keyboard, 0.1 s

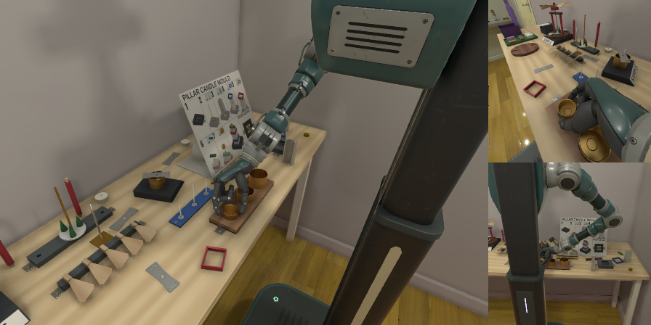R -9 501 533, 8 76 -64, -99 0 -12, 27, tips 16 18 124, 16 78 126, 6 43 72, -10 41 64, -21 40 58. Base. Camera 530, 3 55 84, 100 -5 0

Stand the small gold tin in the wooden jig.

> r7 x19 thumb 0 1 0 index 0 -1 0 middle 0 0 -2 ring 0 0 -1
